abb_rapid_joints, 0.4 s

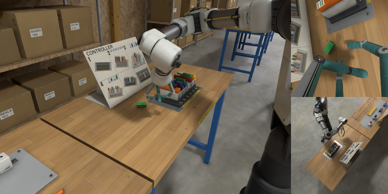R joints 75 48 -89 121 -127 116 136, 424 -294 978, 19 -57 -80, -31 73 -60, 58, tips 0 53 154, 23 13 200, -24 13 199. Torso joints 455. Base. Camera 288 504 1398, 20 -86 -48, -97 -24 2
MoveAbsJ [74.9,48.5,-89.3,120.8,-127.4,115.9,136.0], vmax, fine, tool0;
g_MoveTo 58.5;
Set_thumb [0.0,53.1,153.9];
Set_index [23.2,13.2,199.7];
Set_middle [-23.6,13.4,199.1];
Set_torso [454.5];
Set_base [0.0,0.0,0.0];

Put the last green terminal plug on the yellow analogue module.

MoveAbsJ [85.8,44.2,-107.7,107.9,-129.5,103.7,137.2], vmax, fine, tool0;
g_MoveTo 58.9;
Set_thumb [0.0,53.4,153.5];
Set_index [23.9,13.1,199.3];
Set_torso [455.4];
Set_base [-0.2,0.1,0.0];
